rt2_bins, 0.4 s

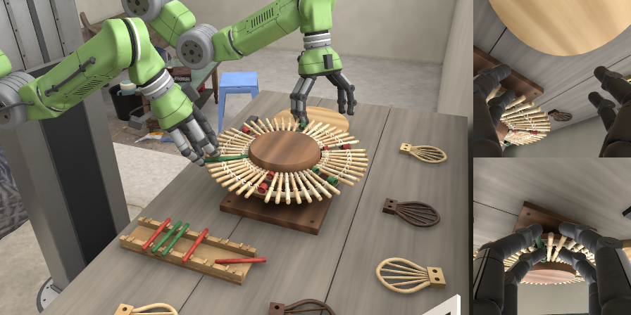R 453 -28 112, 36 30 -88, -64 77 0, 19, tips 17 -19 147, 18 16 147, -18 15 146, -18 -17 147. L 572 260 99, 25 -18 -95, 59 81 0, 99, tips 18 58 147, 18 -57 147, -18 -58 147, -18 57 146. Base. Camera 928 -580 537, -50 69 -52, 82 57 -4

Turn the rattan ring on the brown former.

0 120 89 129 110 124 154 221 131 132 127 128 128 128 128 128 128 128 129 127 95 122 127 131 135 150 54 128 128 128 128 128 128 128 128 128 128 128 128 128 128 128
